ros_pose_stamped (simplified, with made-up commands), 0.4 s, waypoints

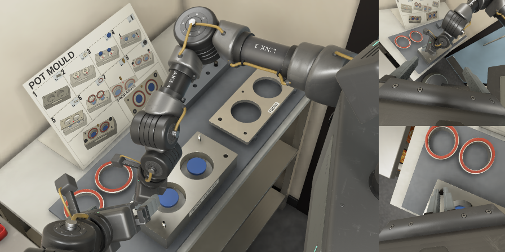R 528 -149 919, 35 8 -93, 23 -97 1, 10. L 459 36 1234, -4 -75 -66, -92 -24 32, 110. Base. Camera 223 426 2001, 17 -61 -78, -97 -26 -1
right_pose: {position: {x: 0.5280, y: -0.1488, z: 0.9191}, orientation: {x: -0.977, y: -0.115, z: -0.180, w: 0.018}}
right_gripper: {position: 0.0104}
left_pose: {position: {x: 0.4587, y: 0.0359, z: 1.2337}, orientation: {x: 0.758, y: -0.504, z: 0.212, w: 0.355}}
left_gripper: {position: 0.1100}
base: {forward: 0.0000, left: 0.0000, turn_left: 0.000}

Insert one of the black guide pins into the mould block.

right_pose: {position: {x: 0.5276, y: -0.1487, z: 0.9094}, orientation: {x: -0.977, y: -0.115, z: -0.181, w: 0.019}}
right_gripper: {position: 0.0000}
left_pose: {position: {x: 0.4587, y: 0.0357, z: 1.2337}, orientation: {x: 0.758, y: -0.504, z: 0.212, w: 0.355}}
base: {forward: 0.0001, left: 0.0000, turn_left: 0.000}
